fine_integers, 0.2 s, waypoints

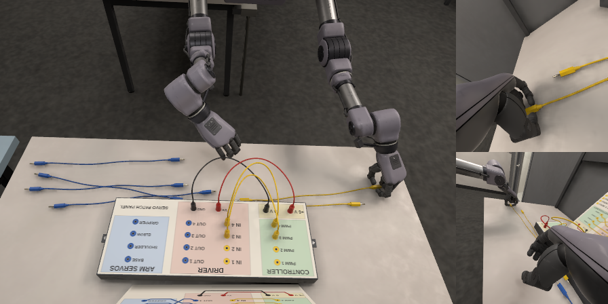R 673 -88 108, -21 22 -95, 66 75 3, 31, tips 15 24 124, 23 70 125, 5 70 125, -13 71 122, -33 71 109. L 746 390 -1, 1 0 -100, -92 -40 -1, 5, tips 16 -32 109, 22 -61 109, 5 -43 74, -11 -40 66, -27 -38 60. Base. Camera 1268 -113 839, -61 3 -79, -1 100 4
67334,-8797,10788,-10100,-26791,-1898,3071,1490,2425,12397,2255,7005,12526,500,6986,12498,-1289,7064,12154,-3307,7090,10911,74643,39001,-92,-26253,17212,-93,507,1564,-3194,10864,2213,-6081,10938,500,-4322,7410,-1129,-3993,6595,-2704,-3762,5969,0,0,0

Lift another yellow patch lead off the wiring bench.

67335,-8796,10791,-10100,-26790,-1899,3089,1496,2401,12399,2208,7015,12523,500,6992,12495,-1335,7065,12152,-3292,7141,10911,74644,39008,-62,-26253,17212,-93,149,1564,-3360,10863,2212,-5570,10940,500,-4322,7400,-1117,-3972,6569,-2706,-3762,5999,16,-1,0
